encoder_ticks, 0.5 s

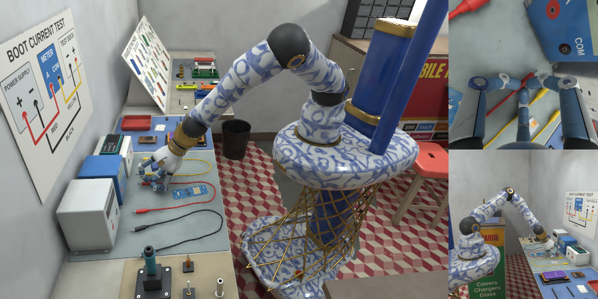R joints -25 54 -39 109 122 19 -32, 632 -79 6, 55 -16 -82, 13 -95 27, 9, tips 0 -13 132, 12 7 132, -9 6 133. Torso joints 521. Base. Camera 742 639 622, -37 -74 -56, -91 42 5
1760,2661,1608,3288,3439,2266,1687,9,0,-13,132,12,7,132,-9,6,133,521,0,0,2048

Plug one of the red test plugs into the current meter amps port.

1761,2640,1613,3294,3420,2255,1695,0,0,-9,130,6,4,130,-6,4,129,520,0,0,2048
